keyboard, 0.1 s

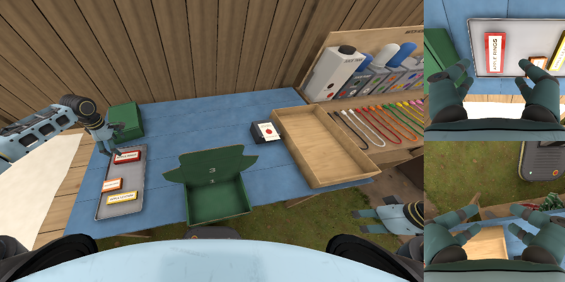R 479 504 47, 0 100 0, -100 0 0, 44, tips 19 -30 114, 19 30 115, -19 31 115, -19 -31 114. L -424 521 352, 0 100 0, 19 0 -98, 78, tips 19 48 131, 19 -47 131, -19 -47 131, -19 47 131. Base. Head 0 54. Camera 1445, 0 81 58, 100 0 0

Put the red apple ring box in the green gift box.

L> f9 s1 x1 thumb 0 -3 0 index 0 3 -1 middle 0 4 -1 ring 0 -3 0
